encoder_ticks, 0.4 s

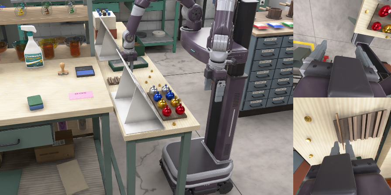R joints -3 41 37 81 -1 22 -87, 458 -171 56, 0 0 -100, 100 1 0, 22. L joints 60 16 25 104 0 36 -60, 239 500 225, 0 0 -100, 0 -100 0, 94. Torso joints 795. Base. Camera 834 1522 841, -24 -84 -49, -96 27 2
2018,2513,2466,2966,2041,2297,1055,22,2732,2225,2332,3231,2048,2453,1364,94,795,0,0,2048

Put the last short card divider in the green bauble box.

2014,2541,2472,2950,2043,2278,1057,22,2733,2225,2332,3231,2048,2453,1363,94,795,0,0,2048
